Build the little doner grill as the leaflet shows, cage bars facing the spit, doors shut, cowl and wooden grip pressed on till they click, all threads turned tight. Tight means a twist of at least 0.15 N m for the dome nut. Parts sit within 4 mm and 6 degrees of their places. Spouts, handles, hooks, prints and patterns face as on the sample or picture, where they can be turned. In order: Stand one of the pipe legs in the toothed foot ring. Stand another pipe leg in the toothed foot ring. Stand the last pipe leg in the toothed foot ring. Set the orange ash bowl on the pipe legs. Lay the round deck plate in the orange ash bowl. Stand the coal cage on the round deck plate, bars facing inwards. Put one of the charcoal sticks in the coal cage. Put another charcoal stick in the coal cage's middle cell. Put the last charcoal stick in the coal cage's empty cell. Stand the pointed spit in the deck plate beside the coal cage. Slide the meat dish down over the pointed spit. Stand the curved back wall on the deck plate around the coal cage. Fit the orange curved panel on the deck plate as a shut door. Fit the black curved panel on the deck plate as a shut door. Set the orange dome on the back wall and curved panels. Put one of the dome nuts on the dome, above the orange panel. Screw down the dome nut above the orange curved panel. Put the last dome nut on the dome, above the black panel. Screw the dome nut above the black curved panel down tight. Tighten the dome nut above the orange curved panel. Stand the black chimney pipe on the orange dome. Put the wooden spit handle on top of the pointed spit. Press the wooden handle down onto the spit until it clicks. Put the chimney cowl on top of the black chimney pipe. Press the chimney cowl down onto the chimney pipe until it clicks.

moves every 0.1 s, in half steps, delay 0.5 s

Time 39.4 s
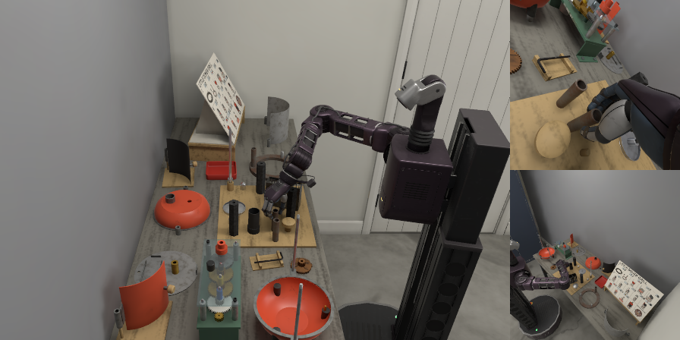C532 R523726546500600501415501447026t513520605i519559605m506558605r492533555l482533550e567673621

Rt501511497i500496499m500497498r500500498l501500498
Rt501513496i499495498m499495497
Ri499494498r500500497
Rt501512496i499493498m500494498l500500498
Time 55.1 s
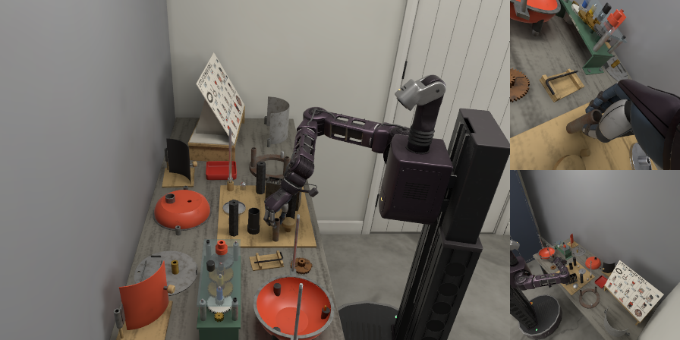C532 R523726533500600500415500448014t512523604i521550606m505551605r492533552l482533547e559671611

R501462496
R501464499
R501478499t502512497i498492498r500501499l500501499
R501490499t502513496i498491497m500495498
Rt502514496r500501499
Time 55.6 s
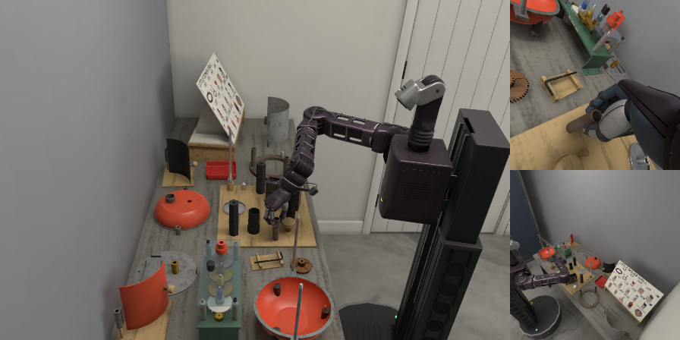C532 R523724533500600500415500448014t512523605i521550606m505551605r492533550l482533545e559670611

Rr500501499
Ri498491497
R501490499
R500474503503502500500
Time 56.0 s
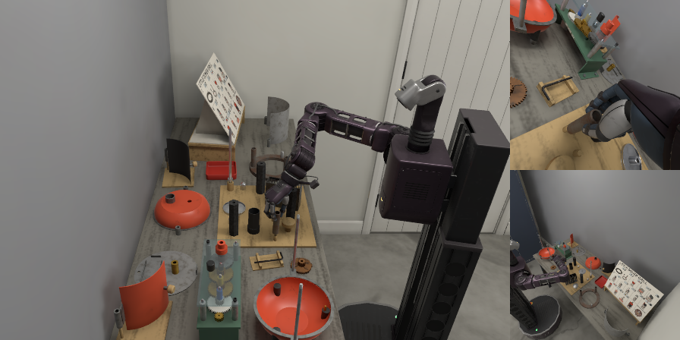C532 R523719533500600500415500448014t512524605i520550606m505551605r492535548l482535543e560666611

R500452517503506500500
R500436537501508499500
R500434559501510499500
R500438579501510499500e550462555
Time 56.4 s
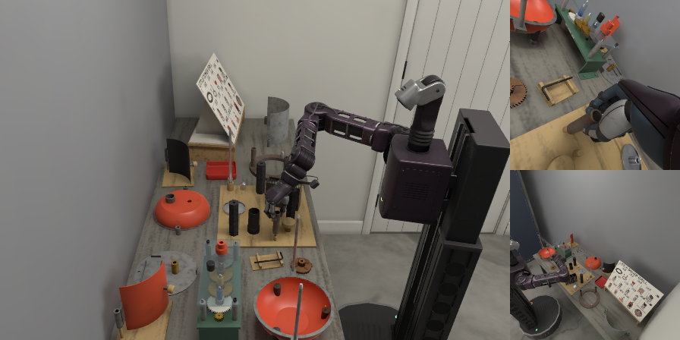C532 R523719533500600500415500448014t512524605i520550606m505550605r492536547l482535543e560666611

R502450592503510497500e558470561
R503460602503510497500e567484566
R503470605501510499500e569496563
R504476606501510499500e572504561
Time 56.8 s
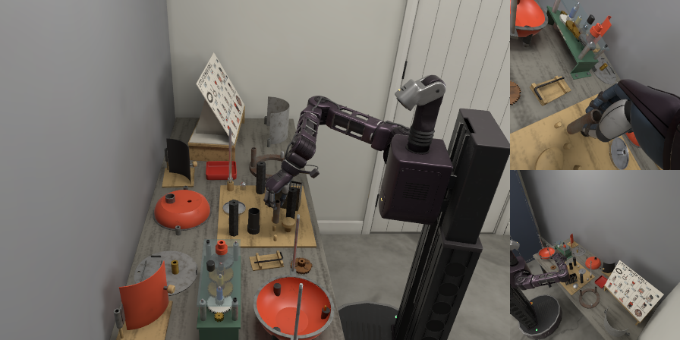C532 R523709538501600501413501451014t512524605i520550606m505550605r492536547l482535543e562661614

R504482606501510499500e572504552
R506488607501510499500
R505490609501510499500
R506494610501510499500
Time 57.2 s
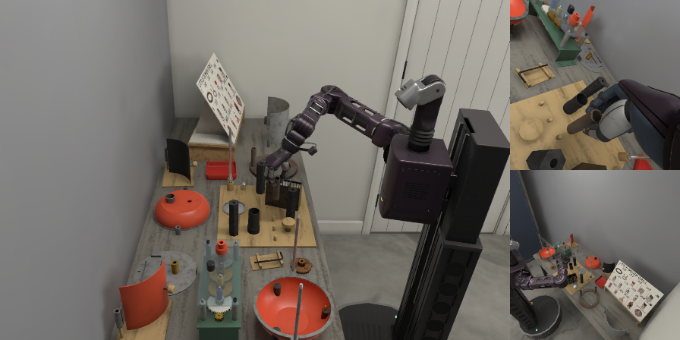C532 R523700558502600502410503457014t512524605i520550606m505550605r492536547l482535543e573656626

R509498607501510499500
R509500607501510499500
R509502607500510500500
R509506607500510500500
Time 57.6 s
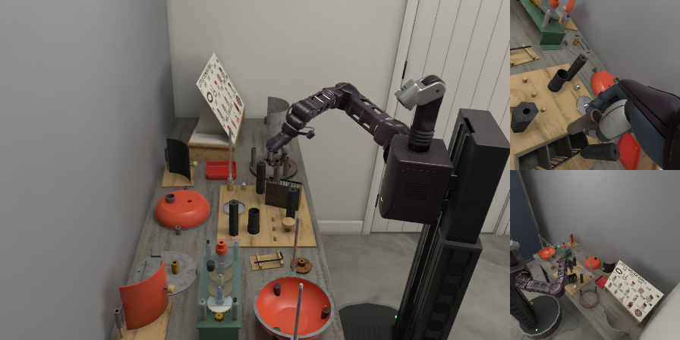C532 R524696580503600502407503464014t512524605i520550606m505550605r492536547l482535543e588657637

R512508607500510500500e551512514
R513510606500510500500e544506510
R513510606500510500500
R513514606500510500500
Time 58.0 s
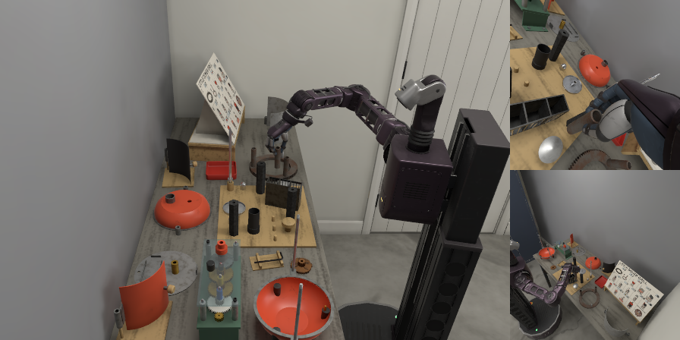C532 R526696603504600502405504470014t512524605i520550606m505550605r492536547l482535543e601661643

R514516605501512501500
R516520603500512503500
R517524605500512503500
R519530603497512503500
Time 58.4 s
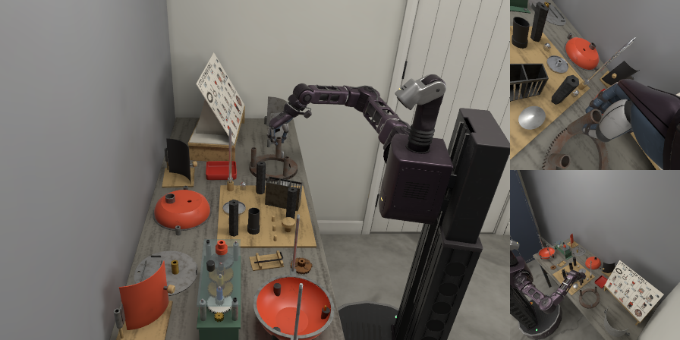C532 R528698625504600500403504477014t512524605i520550606m505550605r492536547l482535543e611663646

R521534595497512503500
R521538583499512504500
R517536562500512503500
R511532540500510503500
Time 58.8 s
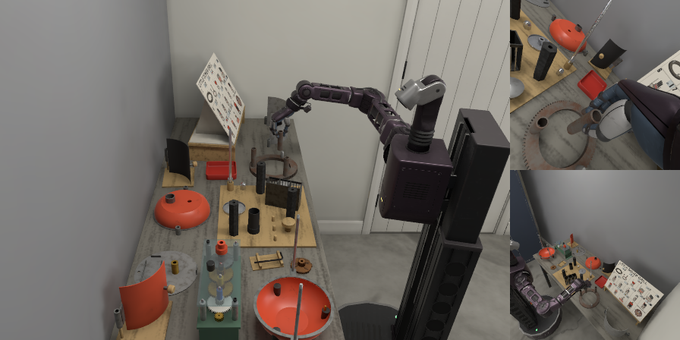C532 R531702647503600499401503485014t512524605i520550606m505550605r492536547l482535543e617666647

R507520518500506503500
R503508506i498490496r499501500
hold
R500498497
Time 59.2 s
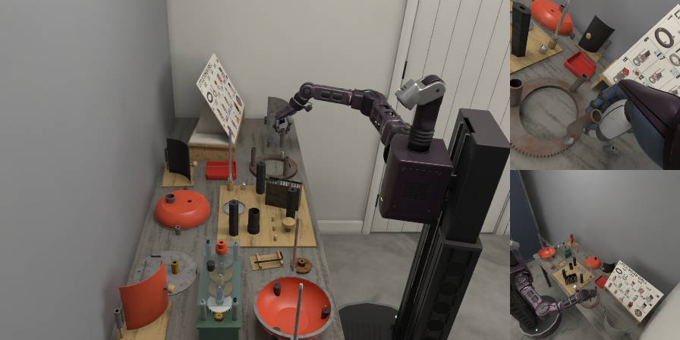C532 R535710666500600497400500493014t512524605i520550606m505550605r492536547l482535543e619668648

hold
hold
hold
R500500497
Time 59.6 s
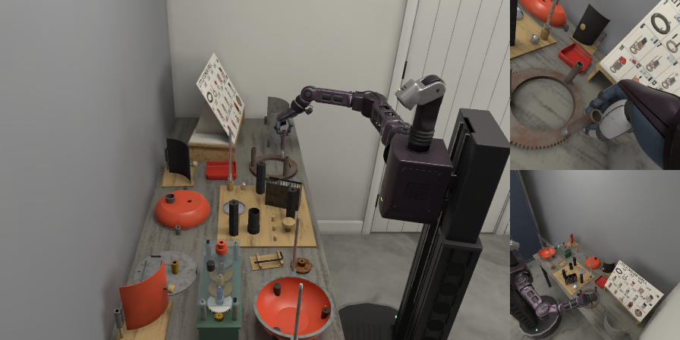C532 R536714670499600497400499497014t511524605i520550606m505550605r491536547l482535543e620670648

R500504494501500499500
R500508494
R500508494
R500508497
R500510497
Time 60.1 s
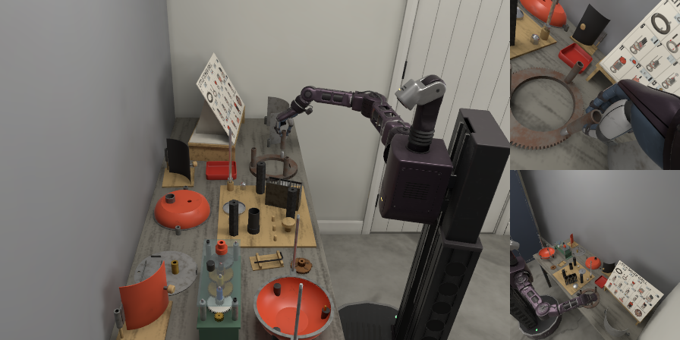C532 R536714670499600497400499496014t511524605i520550606m505550605r491536547l481535543e620670648

R501510499
R501510499
R501508499
R500508497
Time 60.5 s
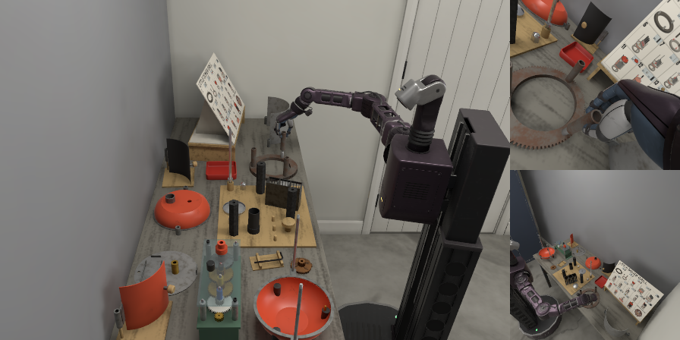C532 R535715670500600497400500496014t511524605i520550606m505550605r491536547l481535543e620670648

R500506497
hold
hold
Rt504514497m500496499
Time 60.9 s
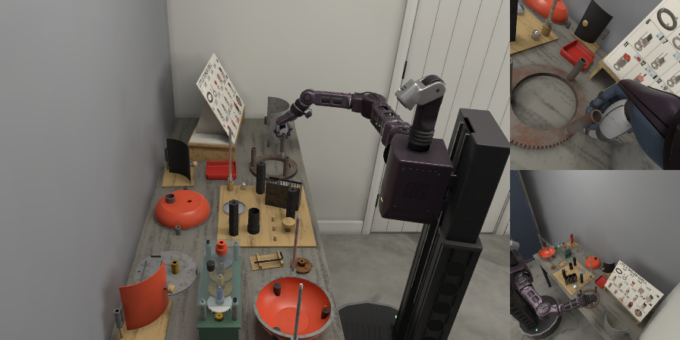C532 R535718670500600497400500497014t511524605i520550606m505550605r491536547l481535543e620671648

hold
hold
R500506497
R500514497
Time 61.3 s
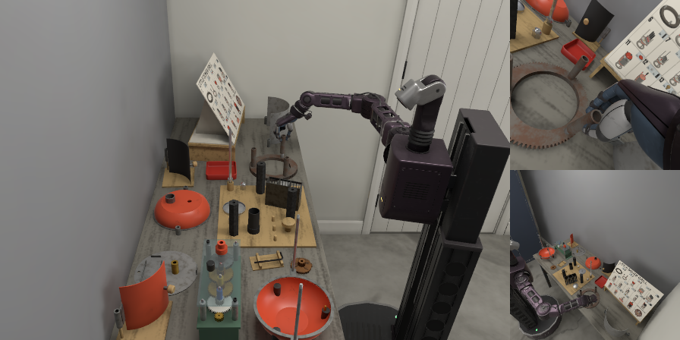C532 R535719670500600497400500496014t511524605i520550606m505550605r491536547l481535543e620671648

R501518499
R501516499
R500516497
R500514497
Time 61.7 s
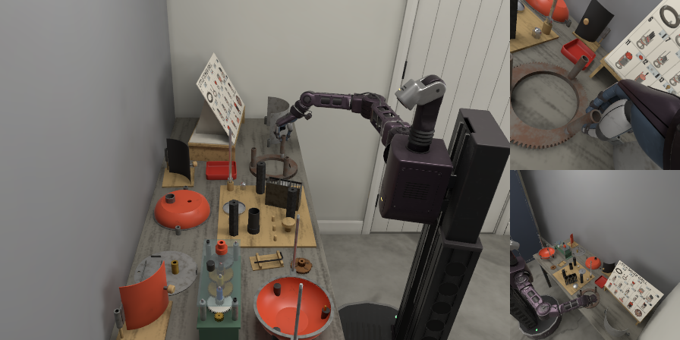C532 R535719670500600497400500496014t512524605i520550606m505550605r491536547l481535543e620671648

R500508497t502514496
hold
hold
Rt502510497i499492498m500497499
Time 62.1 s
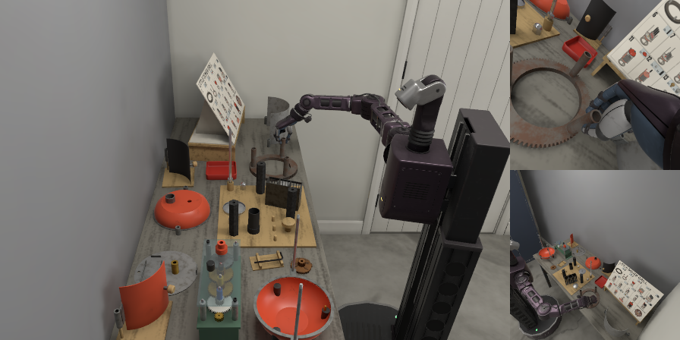C532 R536723670500600497400500497014t512524605i520550606m505550605r491536547l481535543e619672648

Rt501504499i500497499m500499499
Rt500499500i500501500m500501500
Rt500497500i499503500m500503500
Rt500495500i500505500m500505500
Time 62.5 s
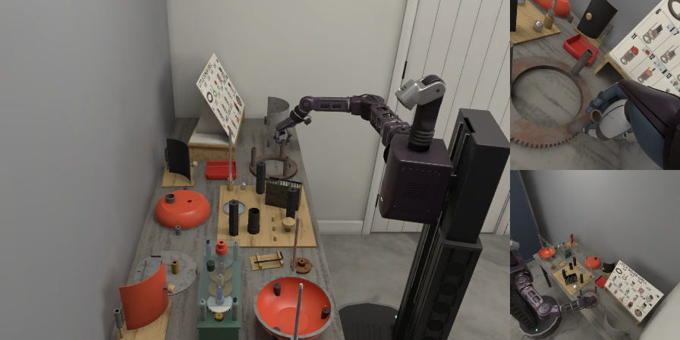C532 R535725670500600497400500497014t512524605i520550606m505550605r491536547l481535543e619672648

Rt501489500i499515499m500513500r500499503l500499503
Rt501493500i500511499m500510500
Rt501497500r500498505l501499505
Ri500501500r500500503l501500503
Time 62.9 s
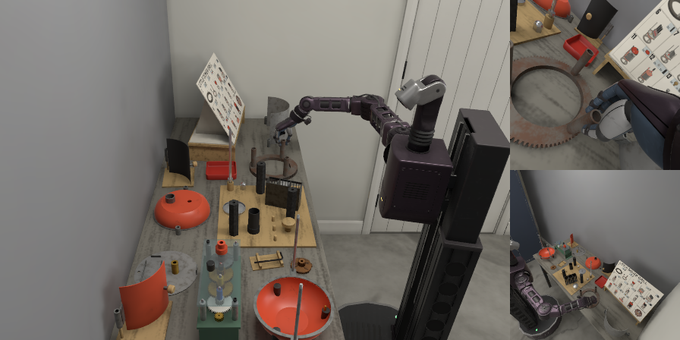C532 R535725670500600497400500496017t512522605i521551606m505552605r491536547l481535543e619672648

Rt500501500r500501503l500500502
Rr500500502l500500501
Rl500500501
hold
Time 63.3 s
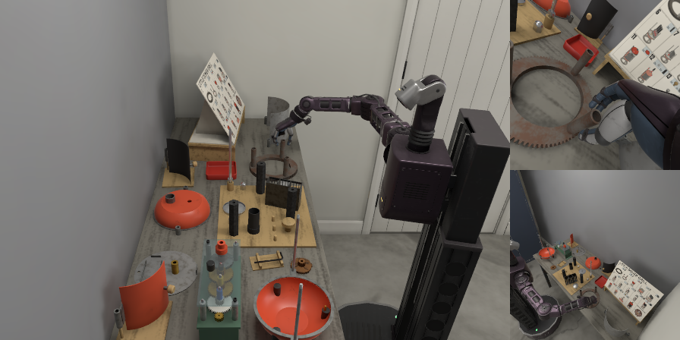C532 R535725670500600497400500496037t512514605i520564605m505563605r491535550l481534545e619672648

Rr500500501
Rl501500501
hold
Rr500499501
Rl500499501
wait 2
R501488499
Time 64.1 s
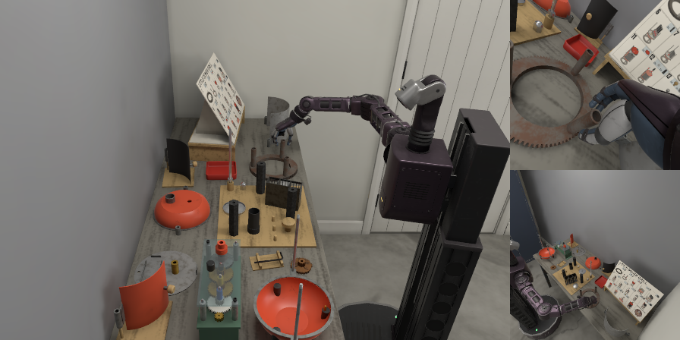C532 R535725670500600497400500496037t513514605i520564605m505563605r491534555l482534550e619672648

R501476499
R501458499
R503448497500502500500
R501448490494506494500
R503458480490512487500
R501470456484518482500
R501478434480522480500e494484497
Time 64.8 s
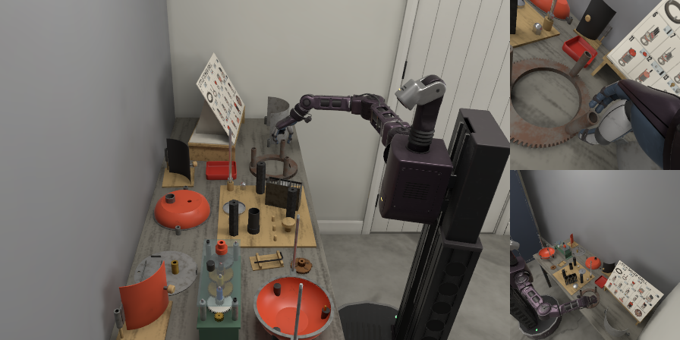C532 R536722670500600497400500496037t513514605i520564605m505563605r491534555l482533550e619672648

R501484411476524479500e497484497
R504488400476526479500
R505492393474526480500
R507494388475528483500
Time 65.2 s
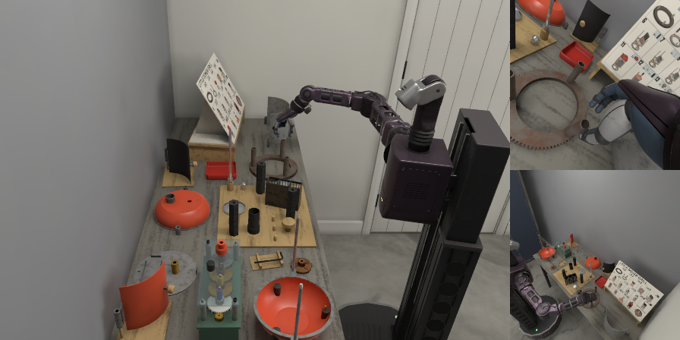C532 R536713667505600493400505502037t513514605i520564605m505563605r491534555l482533550e619670648

R505496384475528483500
R507496383476528485500
R505498384475526486500
R508498387476526487500
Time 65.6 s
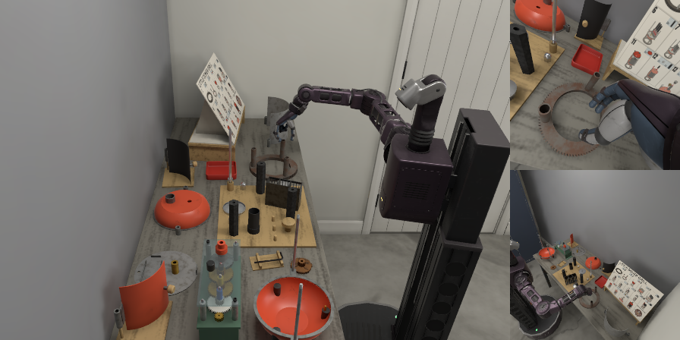C532 R537710649516596475404521517037t513514605i520564605m505563605r491534555l482533550e619667648

R507500394477526489500e486494497
R507498402479524490500e483494497
R504498425483518492500e487496499
R504500448489512494500e490498499
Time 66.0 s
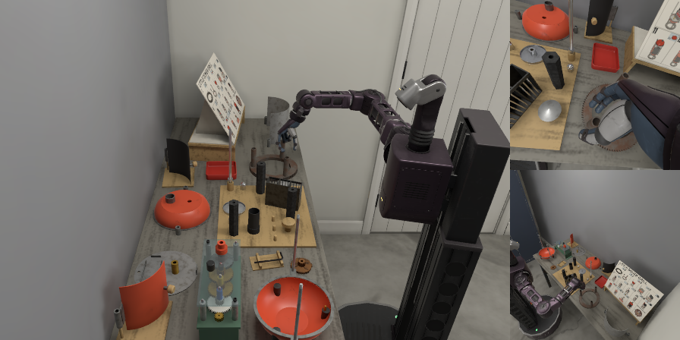C532 R538709625520588456411535530037t513514605i520564605m505563605r491534555l482533550e618667648

R501500473493506499500
hold
hold
hold
